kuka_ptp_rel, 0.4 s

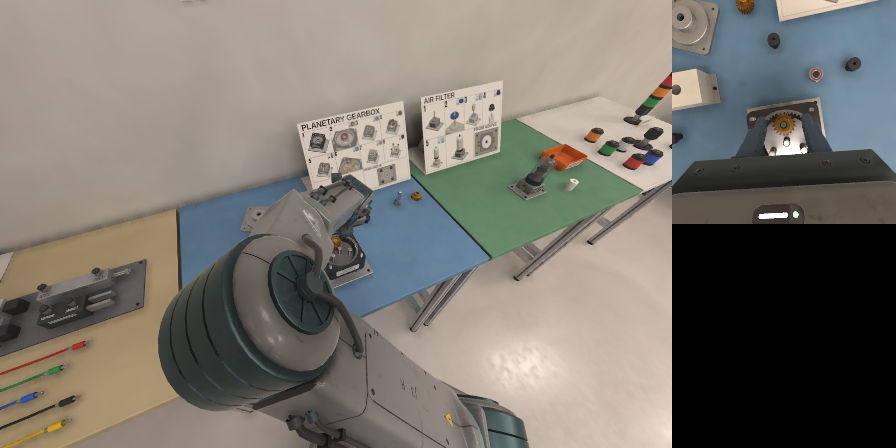R joints 75 -42 106 120 72 43 126, 390 377 135, 26 27 -93, 70 -71 -1, 46. Torso joints 483. Base. Head 26 50. Camera -7 184 690, 58 28 -77, 44 -90 0

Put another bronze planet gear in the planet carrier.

PTP_REL {A1 10.34, A2 -1.52, A3 0.78, A4 -4.90, A5 0.37, A6 2.44, A7 -1.78}
GRIP(46.1)
